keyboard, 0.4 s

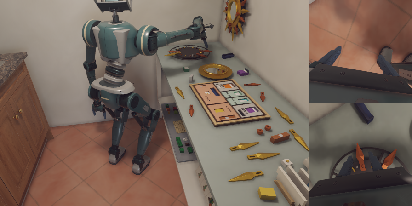R 395 640 1776, 38 92 -1, -8 2 -100, 47. L -551 1237 1669, -1 100 0, 89 1 -46, 110. Base. Camera 1532, -2 56 83, 100 4 0

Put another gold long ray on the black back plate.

R> a39 r8 s74 i4 e11 j5
